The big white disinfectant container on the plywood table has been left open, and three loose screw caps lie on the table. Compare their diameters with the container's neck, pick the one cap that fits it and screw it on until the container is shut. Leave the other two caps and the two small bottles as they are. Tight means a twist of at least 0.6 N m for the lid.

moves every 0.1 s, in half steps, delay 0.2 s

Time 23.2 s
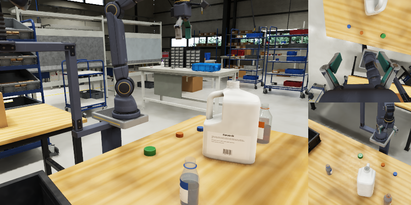C514 R531492496506600502453505412096e459462507

hold
R497504497496504499500
R494512490489508495500
R488520483481516491500
R479526475476524488500
R473530467473530483500
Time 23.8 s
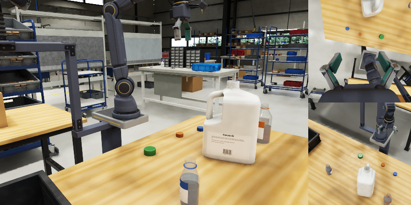C514 R530494494509600496449501414096e457462507

R470532462474534481500
R465532457476538478500
R457534449479542476500
R450538443486546474500
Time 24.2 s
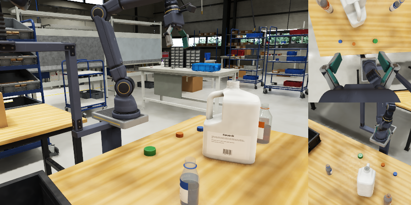C514 R524501486517595474429494430096e444465508

R445544438492548471500
R443552435498550473500
R444560440506550475500
R449568445513548480500
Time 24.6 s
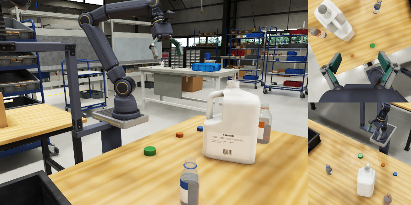C514 R513510473524587458409506460096e429471514

R454578452518544484475
R460586460521540489500
R469592468524538493500
R475596476527536498500
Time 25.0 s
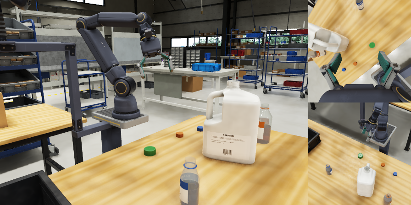C514 R502526461522589459403522495096e424475520

R480598481527532500500
R483600486526530502500
R488602491528528505500
R491602494527526508500
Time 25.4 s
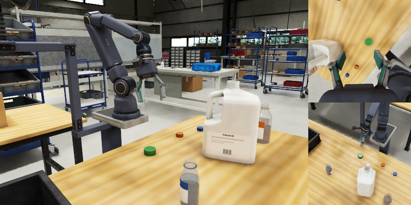C514 R497548456515595473406522525073e434469518

R493602496526524510500
R495588497522520509500
R497568497517516508500
R498548500513510507500
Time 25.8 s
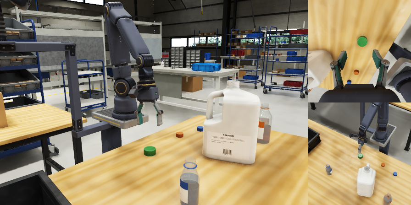C514 R495571455505600492412508546071e459462506

R500532500507506504500
R500518500504502501500
R500506500502502500500
hold
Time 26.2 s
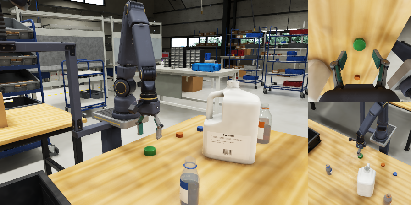C514 R495580455501600500415501553071e481463498

hold
hold
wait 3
R500516500
R500532500
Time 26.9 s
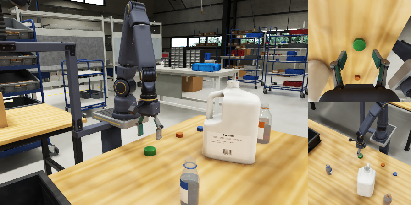C514 R495581455501600500416500554071e482464497

R500546500500498502500
R500552498
R500546498
R500536500500500500467
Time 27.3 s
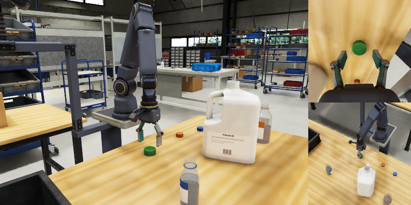C514 R495589455500600500415500553071e489466493

R500522500
R500510500
R500504500
hold
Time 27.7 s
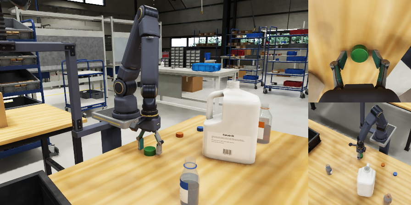C514 R495596454499600500415499553071e494470485

hold
hold
R500500500500500500467
hold
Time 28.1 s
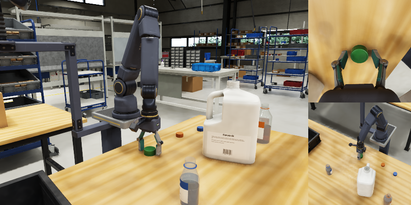C514 R495596454499600500415500553063e494470484

hold
hold
hold
hold
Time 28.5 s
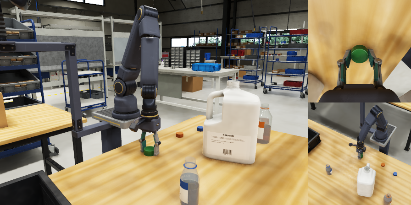C514 R495596454499600500415500553047e494470484

hold
R500478500500498498500
R502450500499494498500
R504424499493490494500
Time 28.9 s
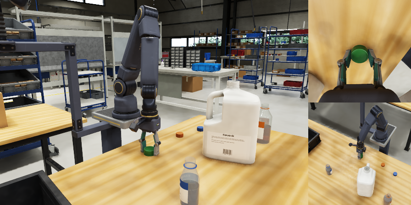C514 R495595454500600500415500553047e494470484

R507406497490486489500
R513398499487484487500
R516398500483484484500
R519400496480484479500
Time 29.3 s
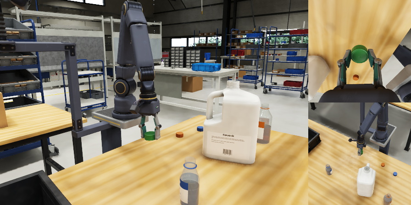C514 R496577454506600494411508545047e478463498

R524402495476484478500
R530404497476484480500
R538404497477482484500
R548406497483478492500
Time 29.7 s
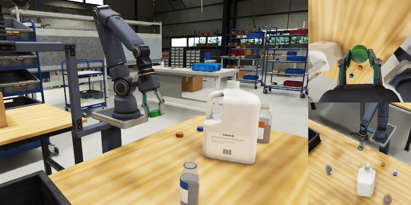C514 R501555454523595480409528530047e446464511

R556412497488478499500
R567418495491478504500
R577426498494476507500
R585438498497474512500
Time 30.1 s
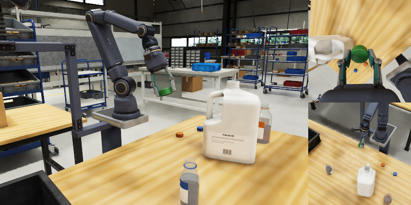C514 R512535453530591473407534512047e437467515

R589450497502474517500
R589462498508474520500
R587474498511476523500
R584484499515478524500
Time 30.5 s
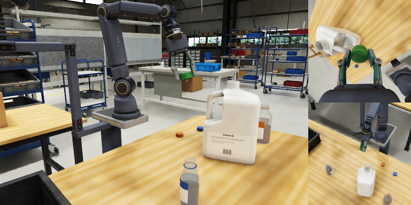C514 R530522453524595478403524494047e452463508

R584492499517478525500
R591498497515476522500
R596502496514476520500
R583506497511480513500
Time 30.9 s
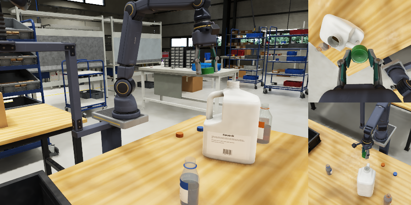C514 R549519452509599492403507478047e481463503

R564510499507484506500
R544508498501488502500
R527506500500492500500
R513502499
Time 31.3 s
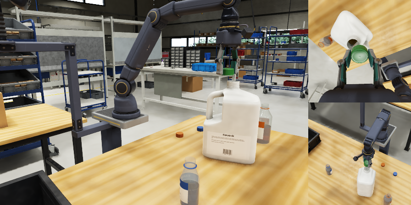C514 R565520452500600499406500465047e504472496

hold
R500500500
hold
hold
hold
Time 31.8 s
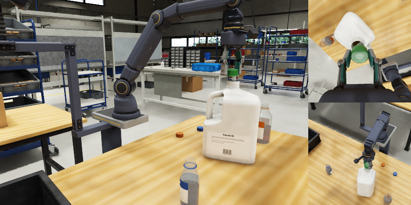C514 R568521452500600499407500462047e507474495

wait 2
R500502498
R505504497
R507508496
R505508495
R505508495
R507508497501500502500
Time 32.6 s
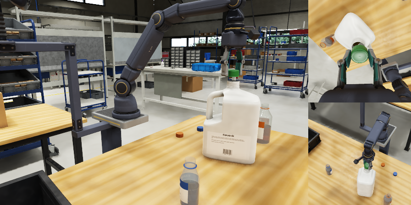C514 R568522451500600499407500463047e508474495

R505510497
R502510499500500500500
R500512500
R500512500
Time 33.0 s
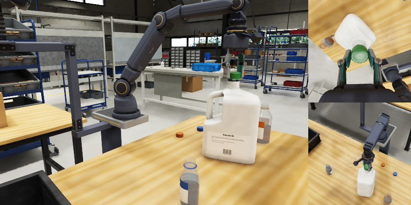C514 R569523450499600500407499463047e510476494

R500510500
R500510500
R500512500
R500512500
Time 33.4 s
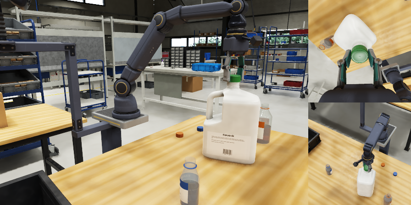C514 R570526450500600500407500463047e509475494

R500510500
R500510500
R500510500
R500512500
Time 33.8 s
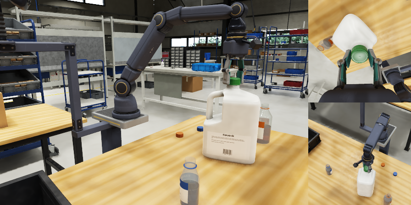C514 R570528450500600500407500463047e509475494

R500500500
hold
hold
hold
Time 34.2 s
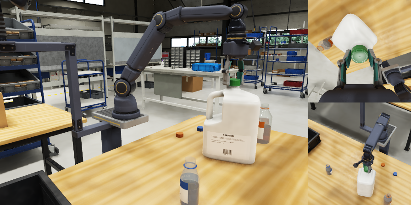C514 R570529450500600500407500463047e509475494

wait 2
R500500500500502500500
R500506500500526500500
R500510500500554500500
R500514500500578500500
R500516500500594500500
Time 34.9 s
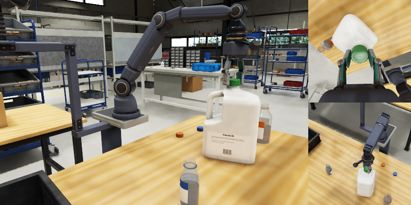C514 R570529450500600500405500470047e509475494

R500516500500600500500
R500518500498600500500
R500518500498600500500
R500518500500600500500
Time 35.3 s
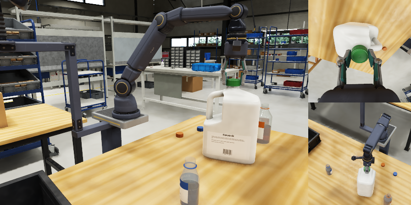C514 R570529450500600500406500535047e511476496

R498516500500600500500
R498516500498600500500
R498516500498600500500
R498518501498600501500
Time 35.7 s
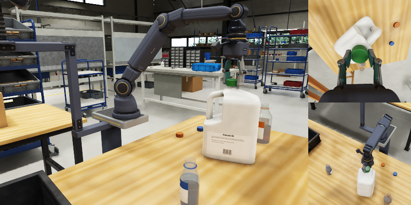C514 R570529450500600500456500590047e512477498

R498518501498600501500
R498516501498600501500
R498516501500600502500
R500516502500600502500
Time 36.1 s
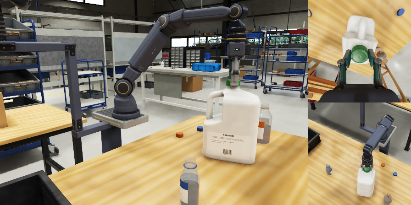C514 R570529450501600500529500596047e514478500

R500516502500602502500
R500516502500602502500
R500516502500600502500
R500516502500600502500
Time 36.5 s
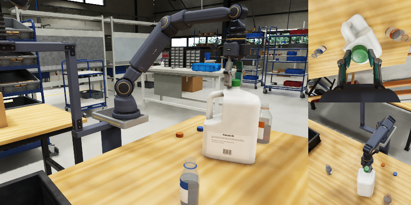C514 R570530450501600500587499549047e516479502

R500516502500600502500
R500516502500600502500
R500516502500600502500
R500516502500598502500
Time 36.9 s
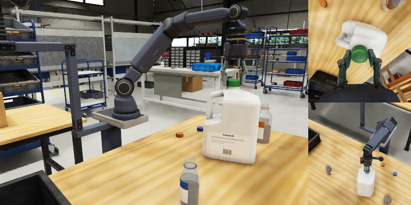C514 R570530450500600499597500476047e519481505

R500516502500586500500
R500516502500574500500
R500516500501560502500
R498516500501546502500
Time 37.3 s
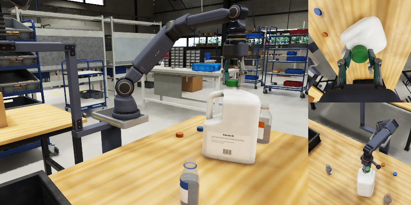C514 R570530450500600499559499419047e521483507

R494514499502530500500
R496514499500520500500
R498516501500516502500
R498516501500514500500
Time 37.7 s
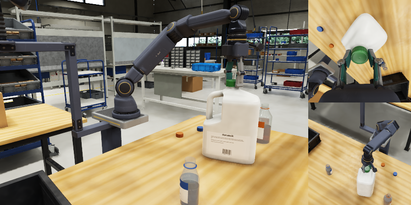C514 R570530450500600500532500405046e523484507

R498518501500514500500
R498518501500514502500
hold
R498518501502510500500
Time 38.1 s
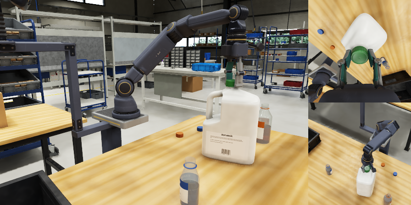C514 R570530450500600499526499403046e523484507

hold
hold
R498510501502506500512
R498506501502504500517
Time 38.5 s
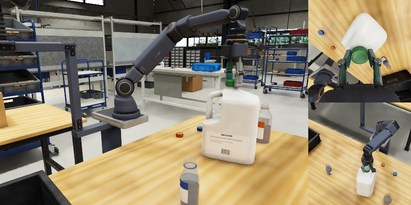C514 R570530450500600499524499403046e523484508

R498504501
hold
R500502500500502500500
hold
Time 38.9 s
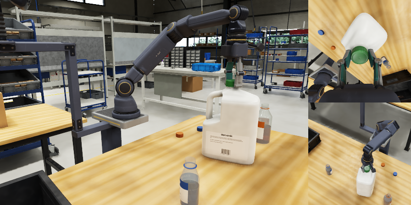C514 R570531450500600500524500403050e523484507

hold
R500496500500502500533
R500478500
R498456501499500498500
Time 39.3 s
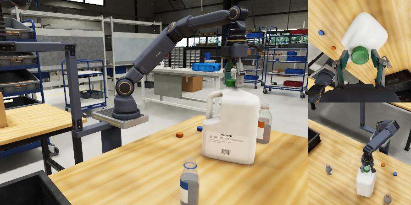C514 R570531450500600500523500403063e523484508

R495434505493498488500
R490420506485500476500
R484424508483500469500
R476438513483500469500e401438534
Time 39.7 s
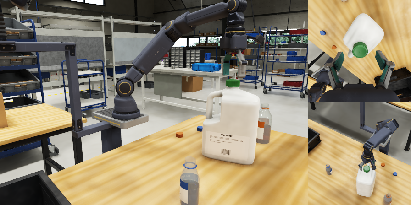C514 R569522451504600497523496403090e519481508

R474460512487502476500e368432495
R476472513488500481500e362442465
R478472515488498481500e377462465
R477478517490498483500
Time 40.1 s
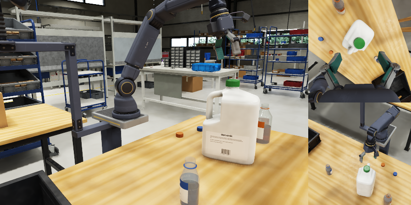C514 R564509453525596486520481404096e497468512

R475484517492500484500
R481488512493500488500
hold
hold
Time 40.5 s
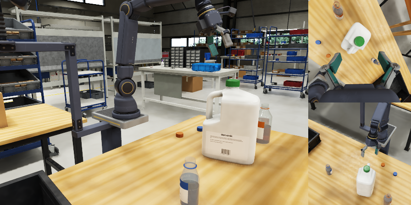C514 R559504457538590478517470406096e473462505

hold
R498500500500500500500
hold
hold
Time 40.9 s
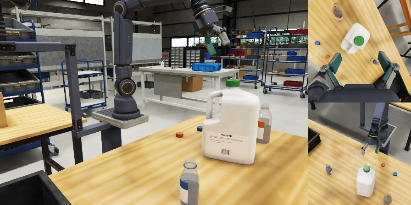C514 R558503457540589477516468407096e469462504

hold
hold
hold
hold
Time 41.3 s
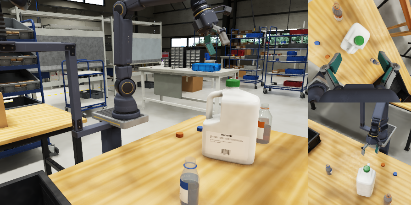C514 R558503457540589476516468407096e469462504

hold
hold
hold
hold
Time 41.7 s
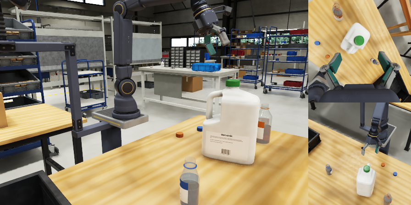C514 R558503457540589476516468407096e469462504

done
